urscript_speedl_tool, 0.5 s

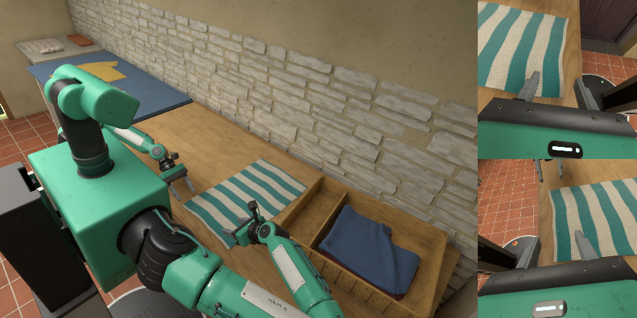R 11 796 631, -57 56 61, 72 -3 70, 60. L -189 850 835, 59 55 -59, -72 3 -69, 60. Base. Camera 915, 2 62 79, 100 -4 0

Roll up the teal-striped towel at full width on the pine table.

speedl(in_tool([-0.082, 0.000, 0.067, 0.00, 0.00, 0.00]), a=5) # right
rq_move(109) # right
speedl(in_tool([-0.040, -0.002, 0.030, 0.00, 0.00, 0.00]), a=5) # left
rq_move(115) # left
set_base([0.000, 0.000, 0.000])
